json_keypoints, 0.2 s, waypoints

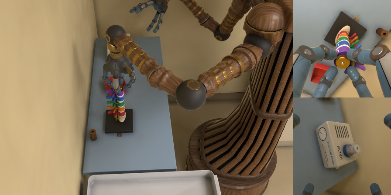R 646 -328 199, 63 59 -50, 73 -66 15, 195, tips 0 -110 179, 109 0 179, 0 109 179, -109 0 179. L 675 325 255, 0 0 -100, 3 100 0, 33, tips 0 27 179, 27 0 179, 0 -26 179, -27 0 179. Base. Camera 413 1451 1328, 9 -70 -71, -99 -12 0
{"right": {"points": [569.8, -398.2, 259.1, 566.8, -256.5, 182.2, 725.1, -398.8, 215.5], "thumb": [0.0, -109.6, 178.9], "index": [109.4, 0.0, 179.0], "middle": [0.0, 109.4, 179.0], "ring": [-109.4, 0.0, 179.0]}, "left": {"points": [674.7, 325.6, 375.5, 676.0, 352.0, 255.4, 674.3, 298.7, 255.5], "thumb": [0.0, 26.5, 178.8], "index": [26.7, -0.1, 178.7], "middle": [-0.3, -26.4, 178.7], "ring": [-27.0, 0.2, 178.6]}, "base": [0.0, 0.0, 0.000]}

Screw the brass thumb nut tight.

{"right": {"points": [569.8, -398.1, 259.5, 566.8, -256.4, 182.6, 725.0, -398.7, 215.9]}, "left": {"points": [675.0, 325.6, 376.6, 665.9, 350.6, 256.5, 684.8, 300.5, 256.6], "thumb": [0.0, 26.4, 179.0], "index": [26.8, -0.2, 178.7], "middle": [-0.3, -26.2, 178.9], "ring": [-27.2, 0.3, 178.5]}, "base": [0.1, 0.0, 0.000]}
